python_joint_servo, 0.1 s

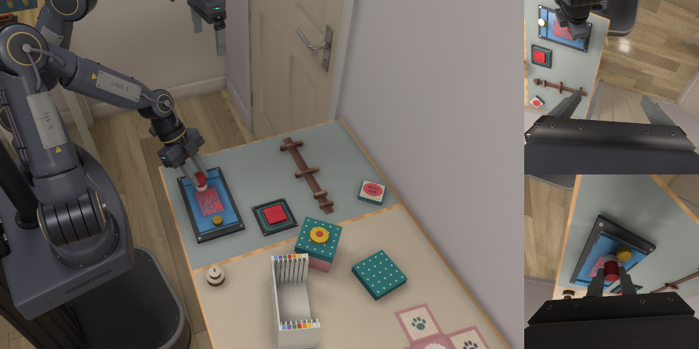R joints -81 52 -65 122 -2 40 92, 371 -150 908, 19 -44 -88, 93 38 1, 26. L joints -34 45 -4 37 -15 109 28, 520 21 1177, 0 0 -100, 0 100 0, 110. Torso joints 480. Base. Camera 101 -877 1794, 35 55 -76, 84 -54 0
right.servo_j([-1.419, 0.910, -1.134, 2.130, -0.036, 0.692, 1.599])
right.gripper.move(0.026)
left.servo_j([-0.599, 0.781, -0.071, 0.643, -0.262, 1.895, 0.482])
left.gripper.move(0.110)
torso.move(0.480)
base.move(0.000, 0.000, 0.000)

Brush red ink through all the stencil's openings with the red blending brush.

right.servo_j([-1.468, 0.873, -1.177, 2.231, -0.054, 0.646, 1.599])
right.gripper.move(0.000)
left.servo_j([-0.599, 0.784, -0.071, 0.638, -0.262, 1.896, 0.482])
